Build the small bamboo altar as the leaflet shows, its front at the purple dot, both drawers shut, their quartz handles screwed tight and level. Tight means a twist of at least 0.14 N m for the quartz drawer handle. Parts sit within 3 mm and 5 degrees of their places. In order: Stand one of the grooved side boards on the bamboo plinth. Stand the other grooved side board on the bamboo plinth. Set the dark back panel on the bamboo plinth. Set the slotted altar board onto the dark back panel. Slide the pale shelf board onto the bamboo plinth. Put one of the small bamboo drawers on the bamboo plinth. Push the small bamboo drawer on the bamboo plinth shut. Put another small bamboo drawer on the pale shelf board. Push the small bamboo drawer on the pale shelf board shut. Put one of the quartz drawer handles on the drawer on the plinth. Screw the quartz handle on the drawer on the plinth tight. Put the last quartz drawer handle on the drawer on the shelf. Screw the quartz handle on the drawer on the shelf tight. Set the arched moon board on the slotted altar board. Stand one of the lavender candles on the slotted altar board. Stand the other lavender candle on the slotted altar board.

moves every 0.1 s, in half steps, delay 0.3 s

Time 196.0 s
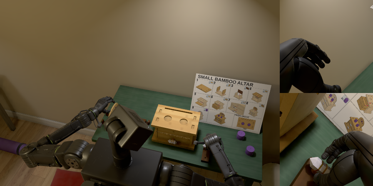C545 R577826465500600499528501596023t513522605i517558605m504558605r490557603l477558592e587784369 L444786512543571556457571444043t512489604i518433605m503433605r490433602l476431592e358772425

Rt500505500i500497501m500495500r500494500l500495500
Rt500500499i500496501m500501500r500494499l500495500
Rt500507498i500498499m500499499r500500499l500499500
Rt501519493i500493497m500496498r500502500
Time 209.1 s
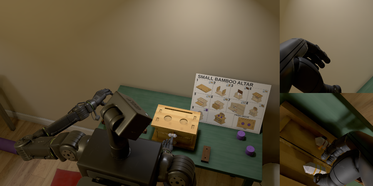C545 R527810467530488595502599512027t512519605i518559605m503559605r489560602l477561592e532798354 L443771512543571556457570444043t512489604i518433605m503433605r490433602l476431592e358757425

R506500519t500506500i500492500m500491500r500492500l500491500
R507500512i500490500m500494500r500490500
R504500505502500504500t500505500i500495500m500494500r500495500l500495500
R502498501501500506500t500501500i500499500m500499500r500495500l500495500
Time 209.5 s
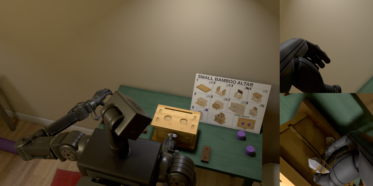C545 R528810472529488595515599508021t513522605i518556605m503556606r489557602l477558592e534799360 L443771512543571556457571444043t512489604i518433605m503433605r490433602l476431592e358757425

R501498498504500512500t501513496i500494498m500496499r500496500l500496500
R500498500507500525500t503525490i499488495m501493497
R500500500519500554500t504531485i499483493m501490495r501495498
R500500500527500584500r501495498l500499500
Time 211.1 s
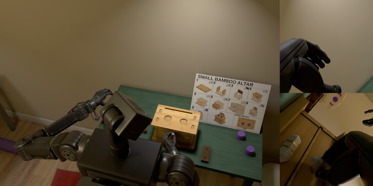C545 R528810473541505591416463539012t513527604i516552605m503552605r490547602l477547592e547795353 L443771512543571556457571444043t512489604i518433605m503433605r490433602l476431592e358757425

R504502498536500614500
R504502498537500615500
R504502498537502615500
R504502498535502609500e445514530
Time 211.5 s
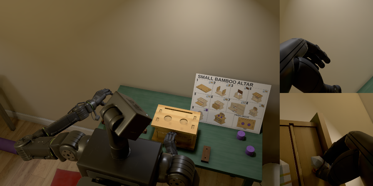C545 R528810473536511593454415527012t513527604i516552605m503552605r489547602l477547592e545797359 L443771512543571556457571444043t512489604i518433605m503433605r490433602l476431592e358757425

R502504497524502575500
R501504498511500537500
hold
R501502498499500504500
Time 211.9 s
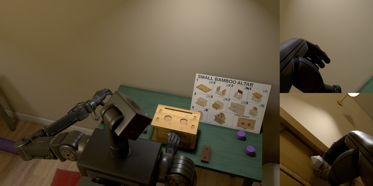C545 R528810473529512595515401508012t513527604i516553605m503552605r489547602l477547592e536799364 L443771512543571556457571444043t512489604i518433605m503433605r490433602l476431592e358757425

R501502498499500502500t501528487i501481493
R501500498500500500500
hold
hold
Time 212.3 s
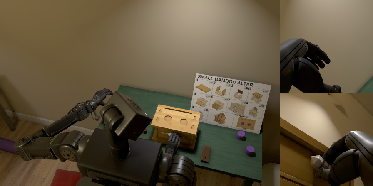C545 R529810473528512595521402506012t514527604i517553605m503552605r489547602l477547592e535800364 L443771512543571556457571444043t512489604i518433605m503433605r490433602l476431592e358757425

hold
R501500498500500500500
hold
hold
hold
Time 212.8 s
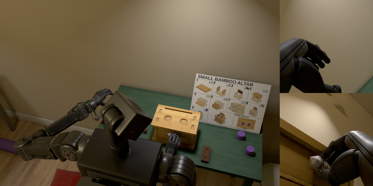C545 R529810472528511595521402505012t514527604i520552606m504552605r489547602l477547592e535800364 L443771512543571556457571444043t512489604i518433605m503433605r490433602l476431592e358757425

R501500498500500500500
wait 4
R501502498496500495500t499517494i498490497m500494498r501498499
R498502499494500488500t500502500i500499500m500499500r500499500
R499502497491500484500t500499500i500501500m500501500r500501500l500501500
R499502494494498484500t500498500i501501500m500501500r500502500l500502500
R495502487496498485500t500498499i500501499m500502499r500503500l500503500
R491500477496500485500t500497499i500501499m500502499r500503500l500504500
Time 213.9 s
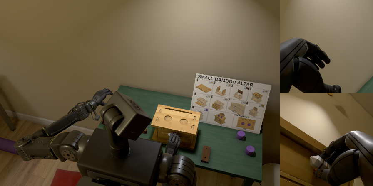C545 R529810472529512595516402507015t514526605i520554606m504553606r489547602l477547592e536799364 L443771512543571556457571444043t512489604i518433605m503433605r490433602l476431592e358757425

R492500470493500478500t499494500i499504499m500506499r500509500l500508500
R492500470489500463500m500505500r500509500l500509500
R494500477479500432500t499497501i498503500m500502500l500509500
R496498488469500404500i498500500
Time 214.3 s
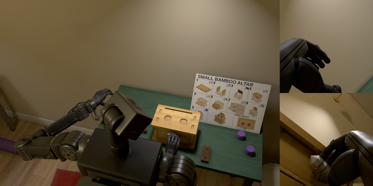C545 R527810469530512595505401511022t514522604i520558605m504557605r489552602l477552592e537799360 L443771512543571556457571444043t512489604i518433605m503433605r490433602l476431592e358757425

R497500493463500385500
R498500496462498379500e549478464
R499500497461498376500
R501498498461498376500
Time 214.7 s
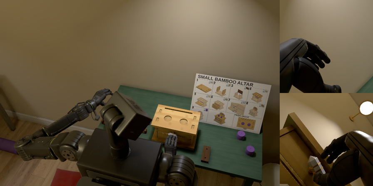C545 R526810467535512593465410525028t513519605i518560605m504559605r489559602l477561592e543796354 L443771512543571556457571444043t512489604i518433605m503433605r490433602l476431592e358757425

R499500497461498376500
R502500497461498376500
R502500497461500376500
R504500498461500376500
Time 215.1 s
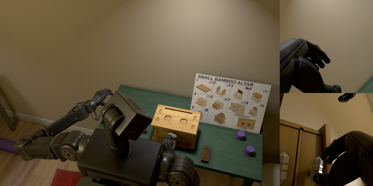C545 R526810467541504591415467540027t513519605i518559605m504559605r489559602l477561592e547794348 L443771512543571556457571444043t512489604i518433605m503433605r490433602l476431592e358757425

R504500498460502378500e439514507
R505500496460502378500
R504500498460502378500e441516525
R503500499461502384500e471516538
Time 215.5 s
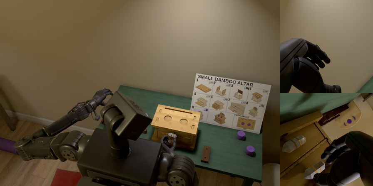C545 R526810467540494592419545538027t513519605i518559605m504559605r489559602l477561592e539795346 L443771512543571556457571444043t512489604i518433605m503433605r490433602l476431592e358757425

R506500509470502409500
R509498518480502440500
R510498524490500472500
R509498526t500504500i500497500m500498500r500497500l500497500
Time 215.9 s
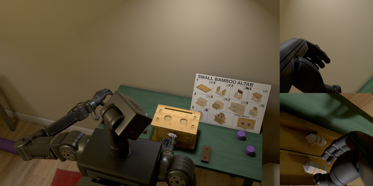C545 R527810467533488594479596519027t513519605i518559605m504559605r489559602l477561592e533798351 L443771512543571556457571444043t512489604i518433605m503433605r490433602l476431592e358757425

R506500519t500506500i500492500m500492500r500495500l500492500
R505500513t500506500i500490500m500490500r500495500l500490500
R504500505502500504500t500505500i500495500m500495500r500495500l500495500
R502498501503500507500t500501500i500499500m499500500r500494500l500495500
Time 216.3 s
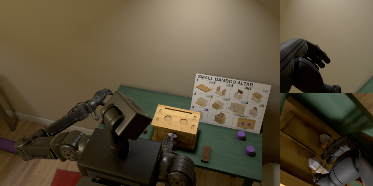C545 R528810472531488594492599515021t513522605i518556605m504557605r489557602l477558592e533799357 L443771512543571556457570444043t512489604i518433605m503433605r490433602l476431592e358757425

R501498498504500512500t501514496i499494498m500498499r500494500
R501498498507500525500t503525490i499487495m500494497l500497500
R500500500518500556500t504531485i499482493m501491496
R500500500528500587500i499483493r501495498
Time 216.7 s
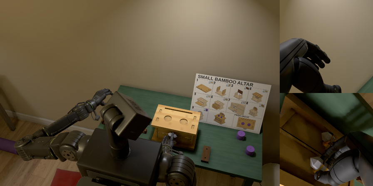C545 R528810473532488594490598516016t513524605i518553606m503553605r489551602l477551592e534799358 L443771512543571556457571444043t512489604i518433605m503433605r490433602l476431592e358757425

R499500497535500609500t504530485i499482493m500490496r501495498l500498500
R501498498538500618500m500490496
R501498498539500619500t504531485
R501498498538500621500
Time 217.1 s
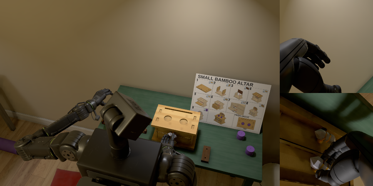C545 R528810473537491593448580529012t513526604i518551605m504552605r489548602l477549592e538798354 L443771512543571556457571444043t512489604i518433605m503433605r490433602l476431592e358757425

R502500497538500621500
R504500498538500621500t504530486i498484493
R504500498539500619500t504529487m500492497r500497499e536494522
R504500498539500619500t504528488i498485494
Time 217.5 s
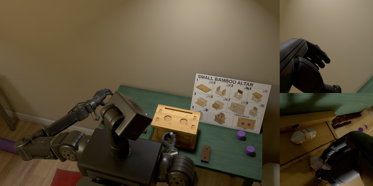C545 R528810473541497591412526540012t513526604i519551605m503552605r489547602l477547592e545795351 L443771512543571556457571444043t512489604i518433605m503433605r490433602l476431592e358757425

R507502497537500620500
R507502497537500620500t504527488
R504502498537500620500
R504502498539502619500t503525489e451520539
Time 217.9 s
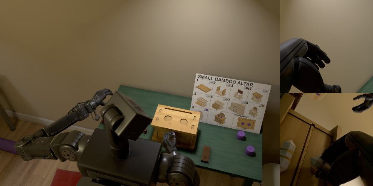C545 R528810473539507592426443536013t513527604i518552605m503552605r489547602l477547592e549795356 L443771512543571556457571444043t512489604i518433605m503433605r490433602l476431592e358757425

R504502498539502619500
R504504498537502613500
R504504498523500579500
R501504498512500540500
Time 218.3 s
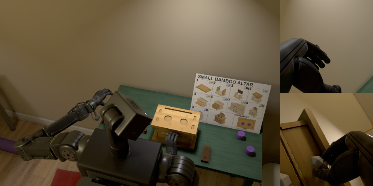C545 R528810473533511594477405520013t513527604i518552606m503552605r489547602l477547592e542798362 L443771512543571556457571444043t512489604i518433605m503433605r490433602l476431592e358757425

R501502498503500514500
Rt502526488i499482493m501491496r501497499
hold
R501500498500500500500
